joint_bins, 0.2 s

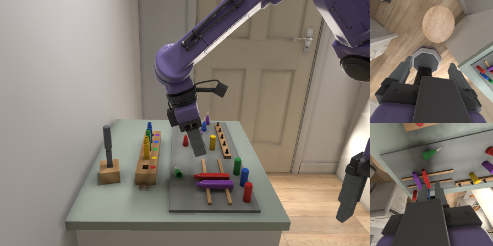R joints 137 9 -25 91 37 -77 21, 451 -409 94, -26 18 -95, -56 -83 0, 21. L joints 142 -4 40 91 -5 -69 67, 475 -7 165, 0 0 -100, 0 -100 0, 94. Torso joints 693. Camera 834 57 421, -54 -74 -40, -82 58 3

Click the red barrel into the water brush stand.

111 137 138 103 140 85 153 56 128 128 128 128 128 128 128 255 128
